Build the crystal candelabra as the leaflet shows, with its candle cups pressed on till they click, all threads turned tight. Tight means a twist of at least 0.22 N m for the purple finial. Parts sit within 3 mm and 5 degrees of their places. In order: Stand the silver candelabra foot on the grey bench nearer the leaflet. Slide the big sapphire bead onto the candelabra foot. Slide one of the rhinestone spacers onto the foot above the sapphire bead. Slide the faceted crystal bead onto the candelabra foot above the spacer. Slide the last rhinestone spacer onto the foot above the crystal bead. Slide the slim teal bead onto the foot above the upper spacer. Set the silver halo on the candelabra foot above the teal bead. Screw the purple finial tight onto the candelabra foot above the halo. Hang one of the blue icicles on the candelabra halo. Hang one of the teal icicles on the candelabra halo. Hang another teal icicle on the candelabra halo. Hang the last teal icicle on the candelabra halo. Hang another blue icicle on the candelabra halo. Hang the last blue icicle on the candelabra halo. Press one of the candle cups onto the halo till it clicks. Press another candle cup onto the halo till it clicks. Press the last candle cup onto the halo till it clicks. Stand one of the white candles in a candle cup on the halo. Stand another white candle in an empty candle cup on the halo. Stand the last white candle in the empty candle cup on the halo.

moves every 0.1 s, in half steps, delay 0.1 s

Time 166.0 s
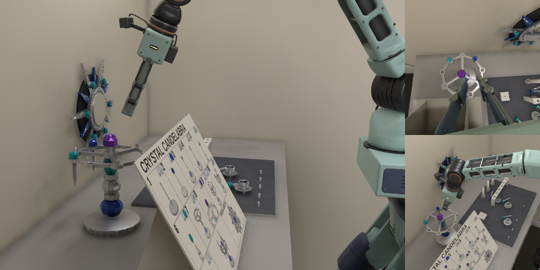C513 R462543514462592510495487599027e575459514

R581502570508486485500
R580500569506486486496
R581500570506488486500
R581500570504488486500
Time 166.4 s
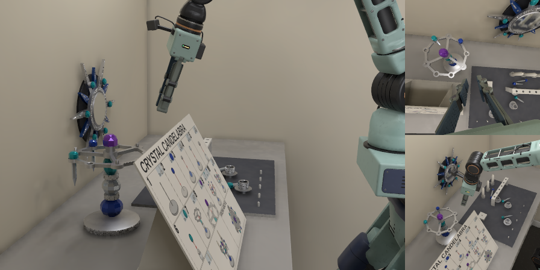C513 R480543529470595511482483597023e586451522

R581500570503488485500
R579502571503490485496
R577508568502490487500
R571520562502490487500
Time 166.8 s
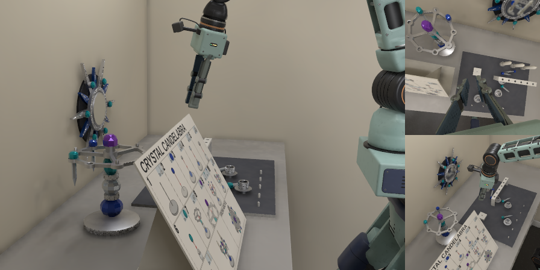C513 R498543545478597511472483595019e596447528

R562542553500488487500
R551564545500486487500
R544580540500484487500
R539588536499484489500
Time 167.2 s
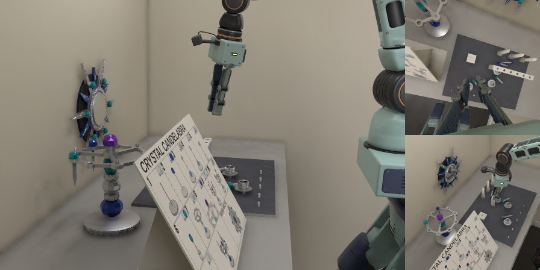C513 R512552557486599509462486591020e600446531

R539590534497484490500
R540590533497484490500
R541590535497484490500
R541592535497484490500
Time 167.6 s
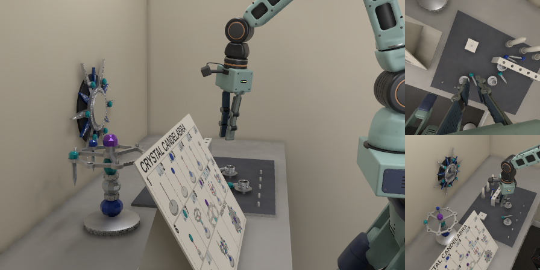C513 R521571564493600505450492586019e591449535

R538586532495484491500
R537578530494486494500
R526558523495490496500
R517538516498494496500
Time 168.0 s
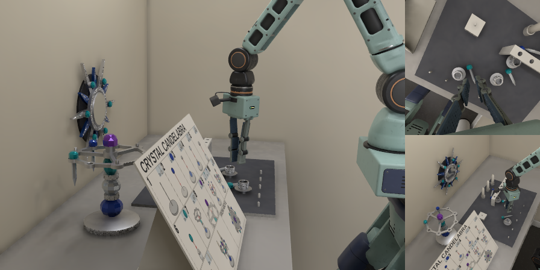C513 R530591571499600501439499580019e581454542

R507518505
R503504501
hold
hold
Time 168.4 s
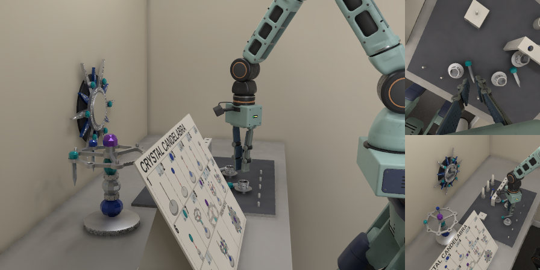C513 R532596573501600500437501578020e578457545

R500514500
R500530500
R502544499
R500548500
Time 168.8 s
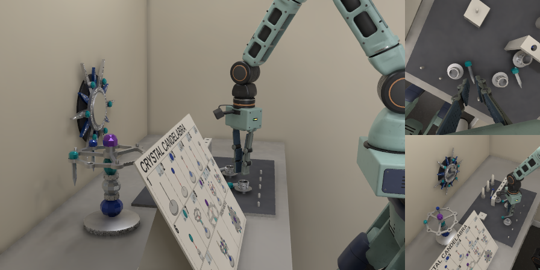C513 R532599573501600500437500578020e576458546

R500538500
R500522500
hold
R502502499
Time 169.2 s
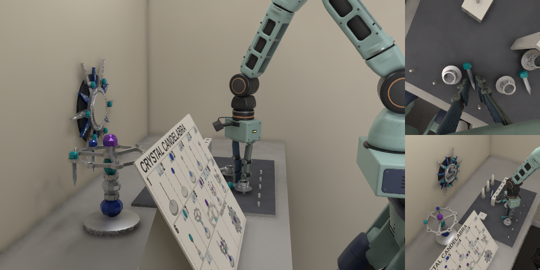C513 R532607573501600500437500578019e571462548

R500500500
R500500500501500502480
hold
hold
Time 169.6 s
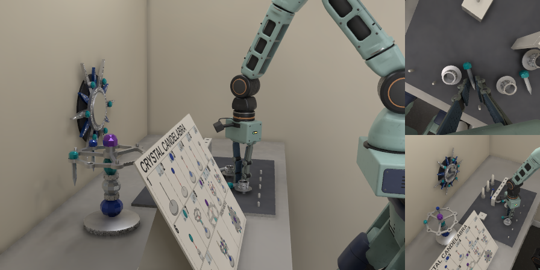C513 R532607573500600501437500578014e571462548

hold
hold
hold
R500496500
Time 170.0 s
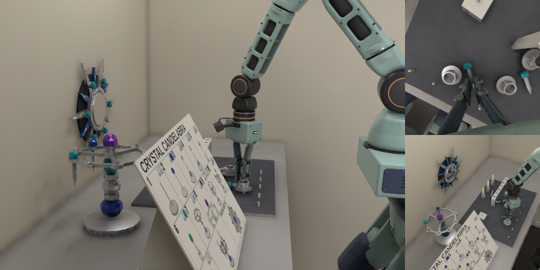C513 R532607573500600501437500578009e571462548

R500486500
R500472500e514486484
R500458500
R499456498
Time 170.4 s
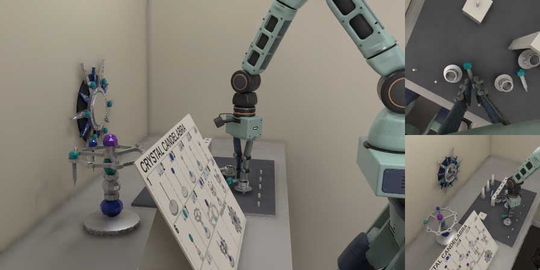C513 R532603573500600501437500578009e573460546

R500464500
R500478500
R500490500
hold
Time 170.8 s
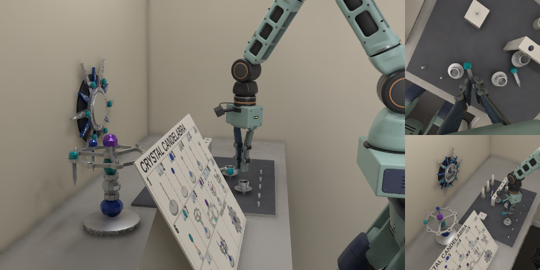C513 R532596573500600501437499578009e578456544

hold
R489502497500506500500
R475502491499512498500
R458502484499520498500
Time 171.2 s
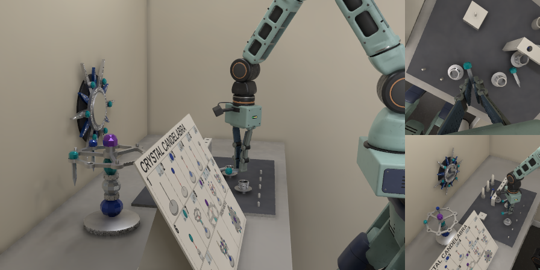C513 R531596573500600501440500580009e577457544

R441502479500526500500
R435504471500530500500
R436504461500534500500
R445504448501534502500
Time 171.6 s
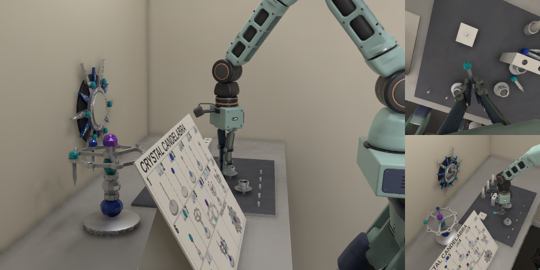C513 R518597567502600500458501591009e570461540

R454504436501532502500
R470504427500534500500
R490506426500534500500
R510508429500532500500
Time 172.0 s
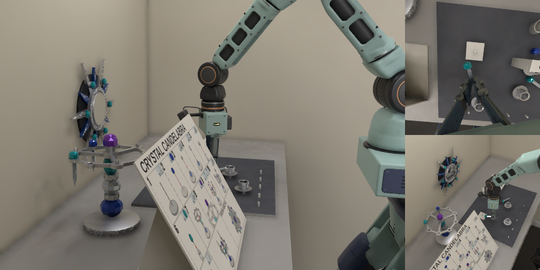C513 R510598553502600500482500598009e565465531

R524512439500528500500
R522520456500520500500
R515530474499512498500
R508534489499506498500
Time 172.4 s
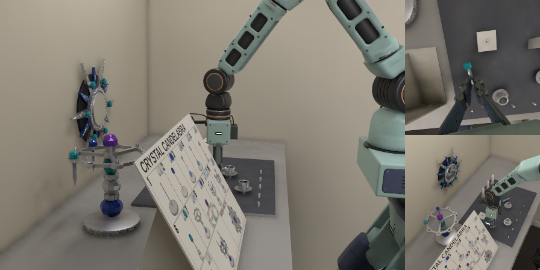C513 R514602541502600501501499600009e566464522

R503530496
R500520500
R500510500
R500504500
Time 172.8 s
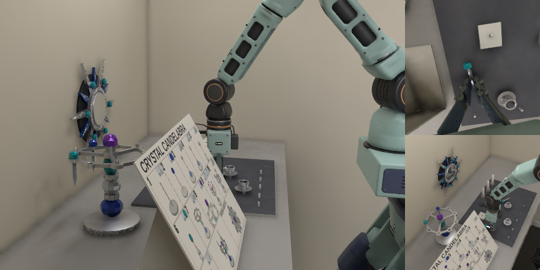C513 R514607540502600500503500600009e563467522

hold
hold
hold
R498502501500500500526
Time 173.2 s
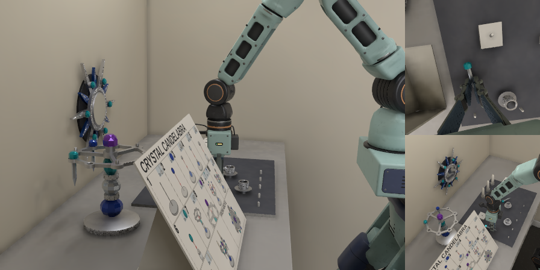C513 R514607540502600500503500600008e563467522

R500500500
R500492500
R498482501
R491470500e516488492
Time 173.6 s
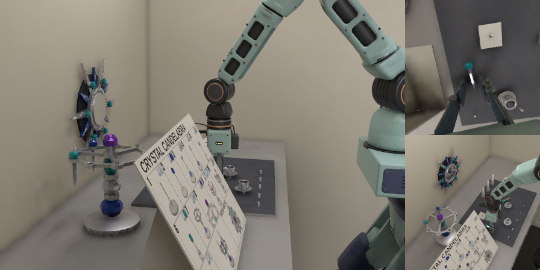C513 R514606540502600500503500600034e563467522

R482458500500502504500e520484491
R463456499500500509500
R451464501499500512500
R453478500499500512500
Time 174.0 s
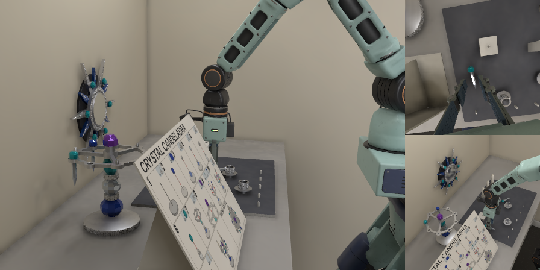C513 R508598540497600500503500600034e567464521

R469488501500500509500
R484494500
hold
R500500500
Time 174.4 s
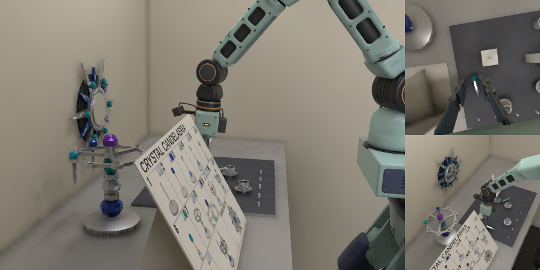C513 R502595540492600500503500600034e567463522

hold
R501502502
R499516503500502500500
R499530503500504500500
R497542504501504502500
R496548505501504502500
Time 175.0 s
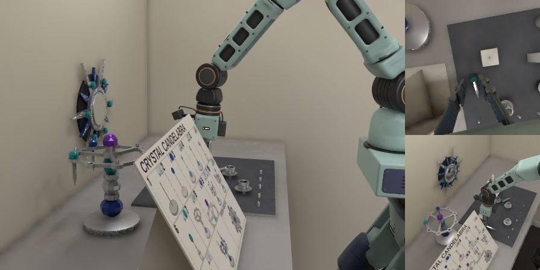C513 R502598541492600500504500600034e565465522

R496540502
R497524499
hold
hold
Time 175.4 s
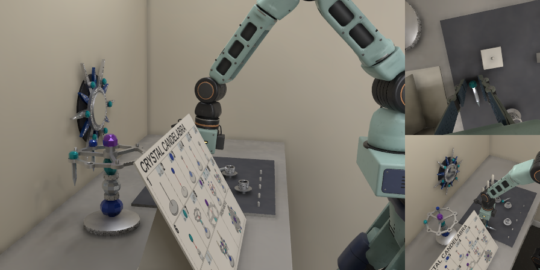C513 R501607541492600501506500600034e561469522

R500500500
R500500500500500500479
hold
hold
